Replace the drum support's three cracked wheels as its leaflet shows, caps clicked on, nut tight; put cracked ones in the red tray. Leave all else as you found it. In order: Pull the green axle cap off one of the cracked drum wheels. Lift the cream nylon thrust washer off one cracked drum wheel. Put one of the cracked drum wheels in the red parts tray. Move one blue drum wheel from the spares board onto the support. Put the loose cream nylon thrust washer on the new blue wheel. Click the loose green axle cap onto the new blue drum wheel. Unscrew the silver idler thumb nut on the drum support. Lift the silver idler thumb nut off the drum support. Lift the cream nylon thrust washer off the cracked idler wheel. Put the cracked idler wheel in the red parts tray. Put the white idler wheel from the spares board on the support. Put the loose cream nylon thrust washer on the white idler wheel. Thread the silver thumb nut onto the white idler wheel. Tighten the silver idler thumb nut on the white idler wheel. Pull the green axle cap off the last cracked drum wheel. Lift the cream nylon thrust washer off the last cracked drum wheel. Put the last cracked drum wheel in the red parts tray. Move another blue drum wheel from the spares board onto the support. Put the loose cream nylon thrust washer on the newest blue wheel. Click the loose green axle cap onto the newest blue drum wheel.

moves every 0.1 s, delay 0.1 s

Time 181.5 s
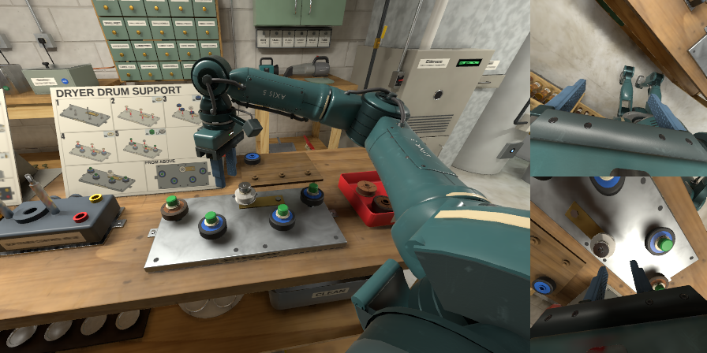C535 R478567354501600499469500405040e550530348 L405519248500600500580500560110e401487177 E463534

R481500494500462501500
R482500495500462501500
R482500494500462500500e483493499
R481501494500462500500e484490498
R481500494500462501500e484494498
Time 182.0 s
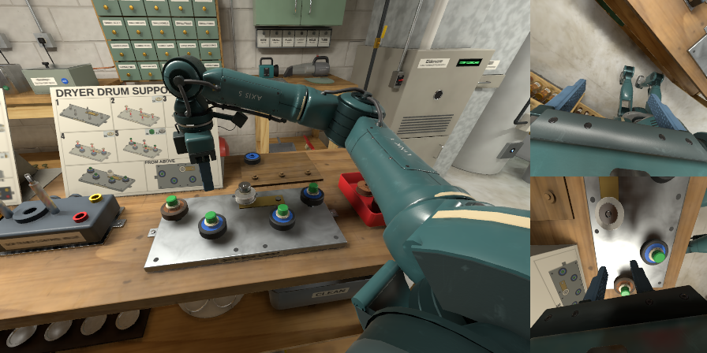C535 R467567351501600500540500408040e539530348 L405520248500600500580500560110e401487177 E463534

R482500494499461501500
R481500494499462501500
R481501494500462500500
R482500494500462500500
R483500494500462501500
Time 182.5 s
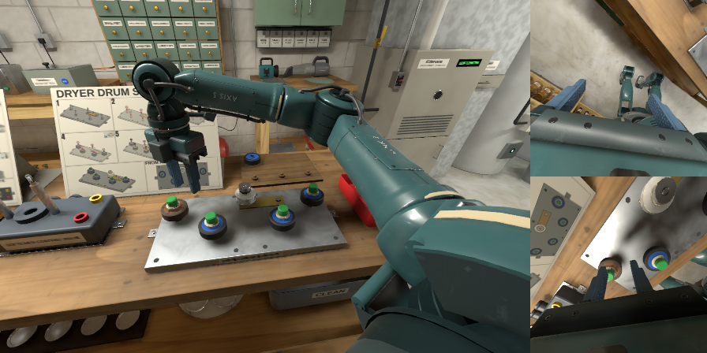C535 R457567348501600500591499459040e529529347 L405520248500600500580500560110e401487177 E463534

R484501495500462501500
R487503496500470501500
R492505498500485500500
R496505499
R498503499
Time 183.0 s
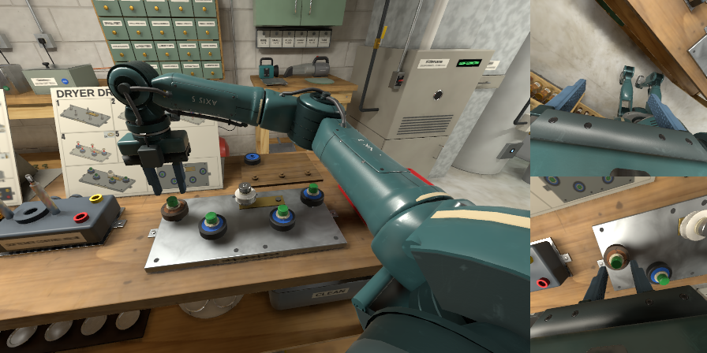C535 R449568345500600500599500514040e522530345 L405520248500600500580500560110e401487177 E463534

hold
hold
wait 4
R500504501
R500509501
R500512500
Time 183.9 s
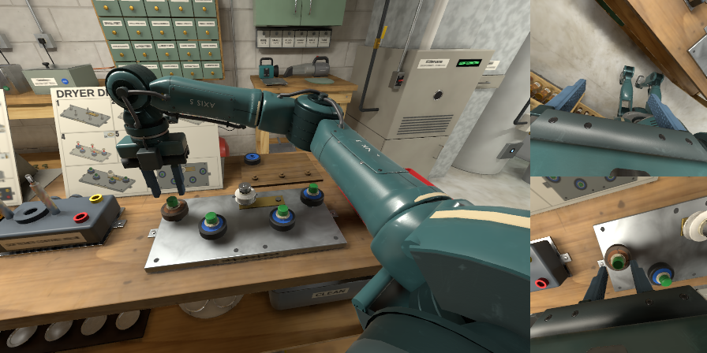C535 R449570345500600500599500514040e522531345 L405520248500600500580500560110e401487177 E463534

R500511500500500501500
R500509500
R500507500
hold
R500501500
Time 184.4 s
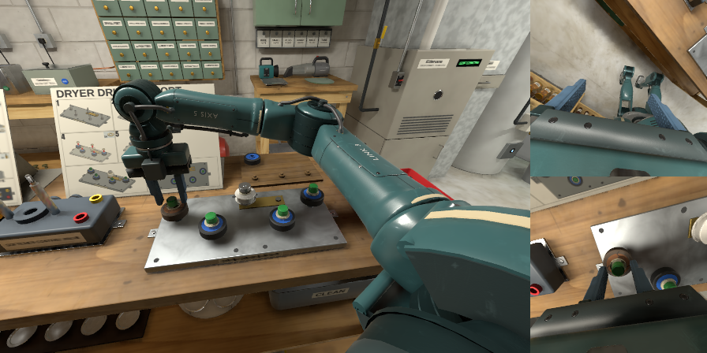C535 R449575345500600500599500514040e523533346 L405520248500600500580500560110e401487177 E463534

hold
hold
R500500500500500500460
hold
hold
hold
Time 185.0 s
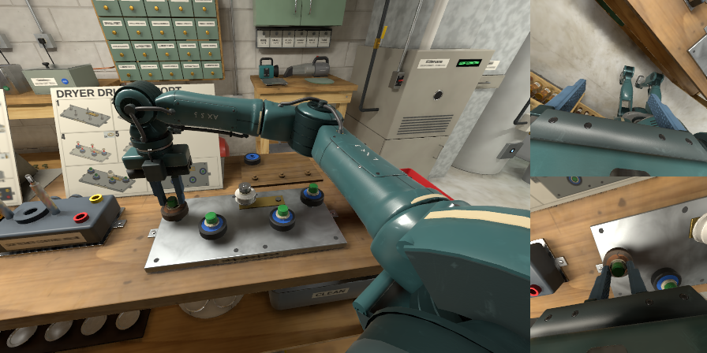C535 R449576345500600500599500514024e523534346 L405520248500600500580500560110e401487177 E463534

hold
hold
R501495500
R501488500
R500482492
R497489479
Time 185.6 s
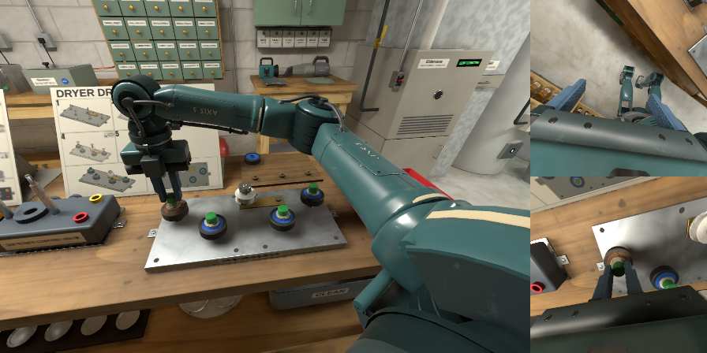C535 R449572345499600500599501514021e522532345 L405520248500600500580500560110e401487177 E463534

R496500472
R496511470
R498520477
R499527488
R499527496
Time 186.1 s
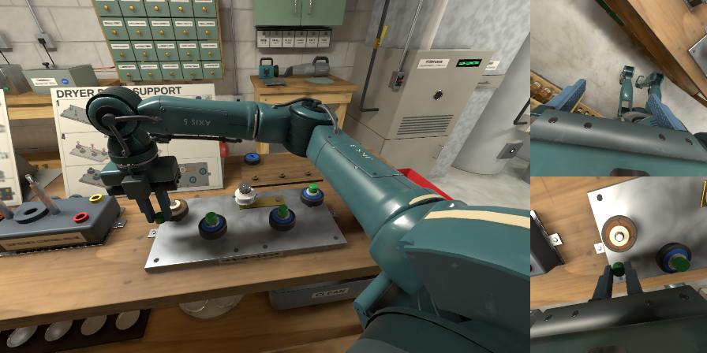C535 R447577332500600500599500514021e520533345 L405520248500600500580500560110e401487177 E463534

R500523498
R500517500
R500513500
R500508500
hold
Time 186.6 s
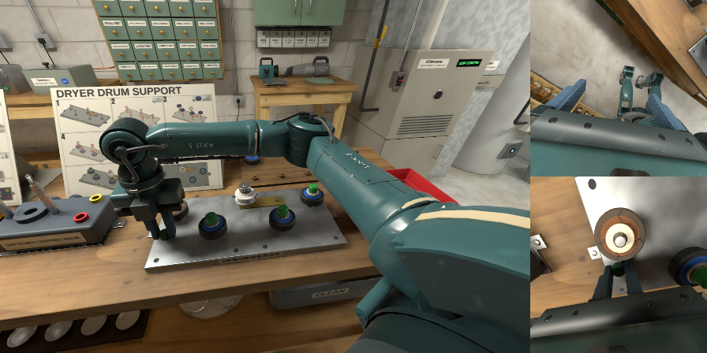C535 R447587331500600500599500514021e520539345 L405520248500600500580500560110e401487177 E463534

hold
R500500500500499499523
hold
R500500500500500500500
hold
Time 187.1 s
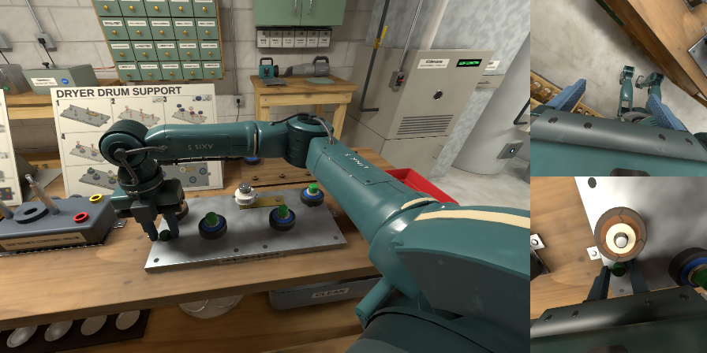C535 R447587331500600500599500515037e520539345 L405520248500600500580500560110e401487177 E463534

hold
hold
R500499500
R500492500
R500483501
R500475502
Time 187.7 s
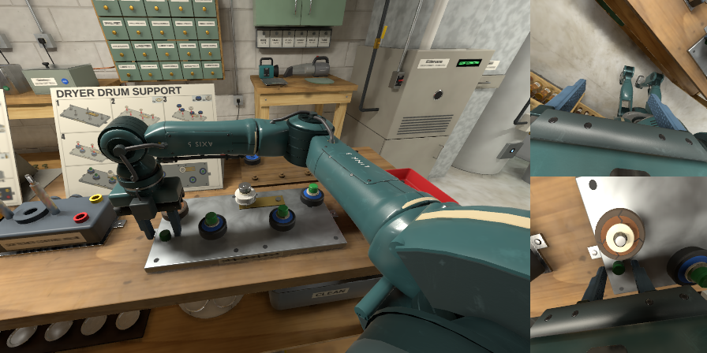C535 R447585331500600500599500515044e520539345 L405520248500600500580500560110e401487177 E463534

R500471504
R501474514
R502480523
R503489528
R503498528
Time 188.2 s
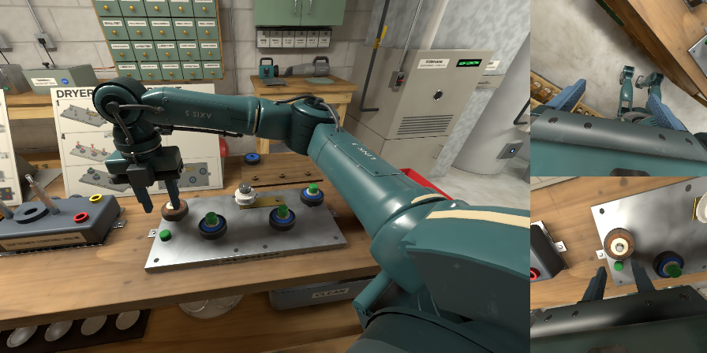C535 R448572339500600500599500515044e520532345 L405520248500600500580500560110e401487177 E463534

R502508519
R501515508
R501514502
R500509500
R500505500e500498500
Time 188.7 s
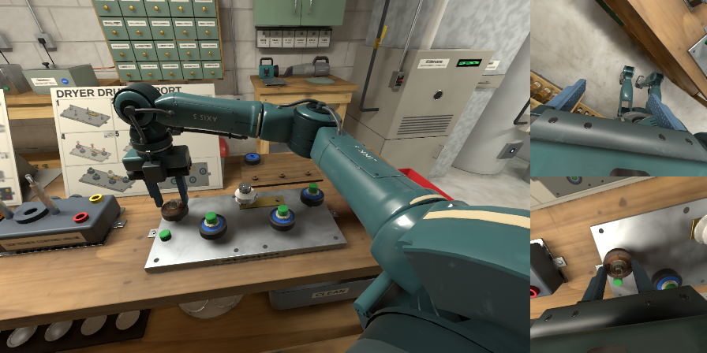C535 R449577345500600500599500515044e522534345 L405520248500600500580500560110e401487177 E463534

hold
hold
hold
R500500500500500500460
R500500500500500500460
R500500500500500500460
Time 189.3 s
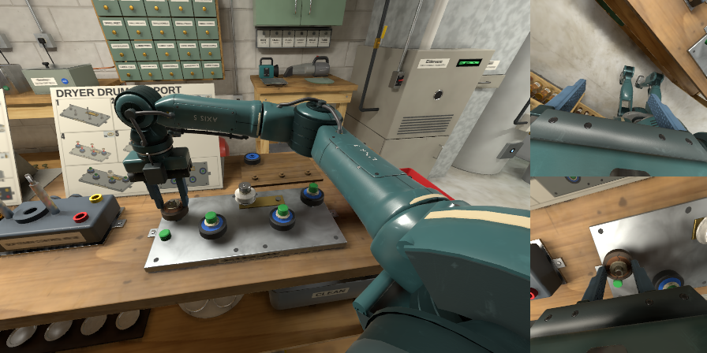C535 R449577345500600500599500515041e522534346 L405519248500600500580500560110e401487177 E463534

hold
hold
hold
R500498500
R500491500
R500483498
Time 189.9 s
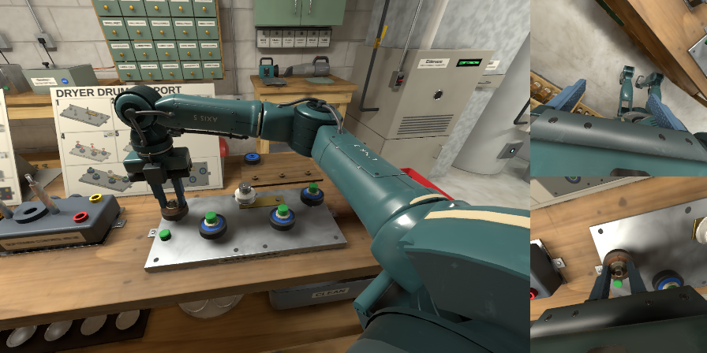C535 R449577345500600500599500515029e522533346 L405519248500600500580500560110e401487177 E463534

R502481488
R503484476
R506491464
R507499458
R506508463
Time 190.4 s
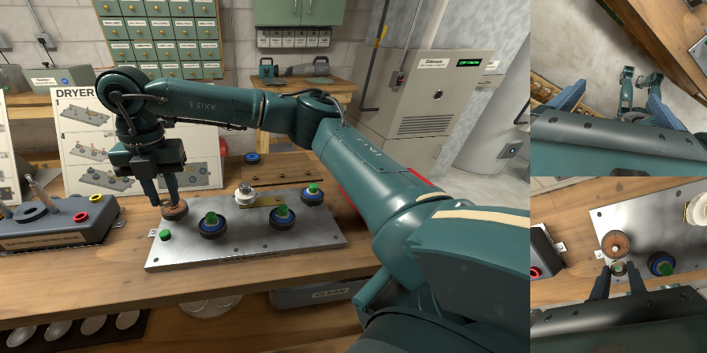C535 R450569335500600501599500515029e522530345 L405519248500600500580500560110e401487177 E463534

R504517472
R503526485
R501530495499500500500
R500528500
R500523500
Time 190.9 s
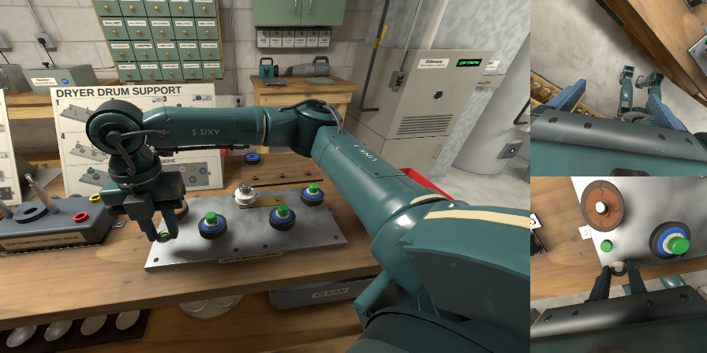C535 R452580323500600500599500515029e522535346 L405519248500600500580500560110e401487177 E463534

R500517500
R500511500
R500505500
hold
hold
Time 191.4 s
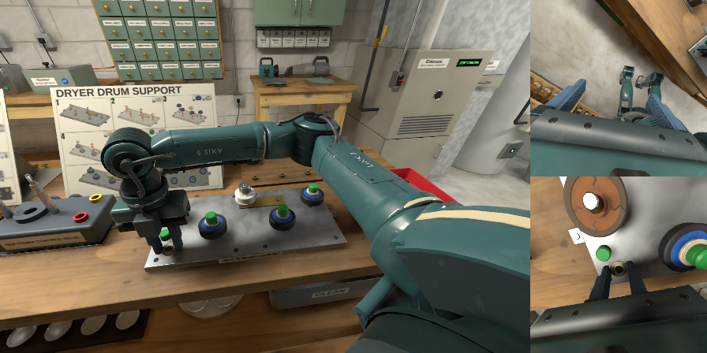C535 R452588323500600500599500515029e523539346 L405519248500600500580500560110e401487177 E463534

hold
R500500500500500500540
hold
hold
hold
hold
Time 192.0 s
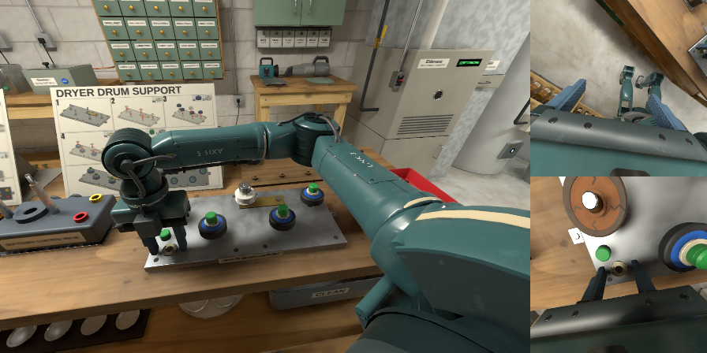C535 R452588323500600500599500515049e523539346 L405519248500600500580500560110e401487177 E463534

hold
hold
hold
R500495500
R500486500
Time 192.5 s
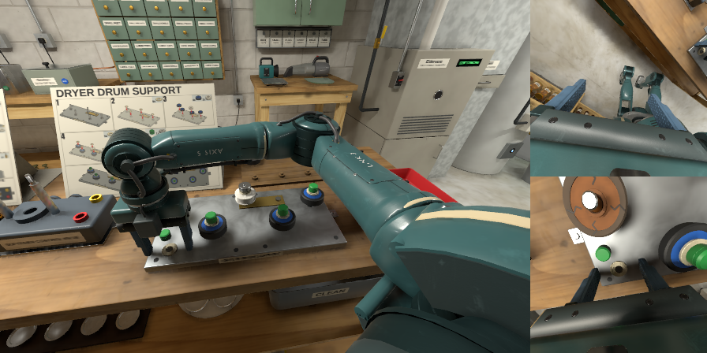C535 R452588323500600500599500515069e523539346 L405519248500600500580500560110e401487177 E463534

R499477502
R499470505
R498471513
R496476525
R494485536
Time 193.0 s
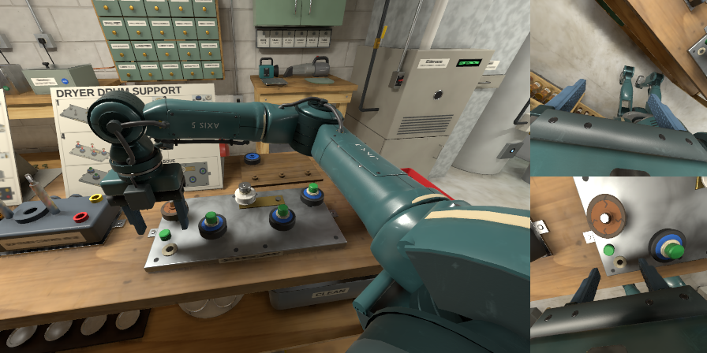C535 R451574327500600500599500515069e522533346 L405519248500600500580500560110e401487177 E463534

R493494541
R495503536
R497511524
R498517513
R499521505
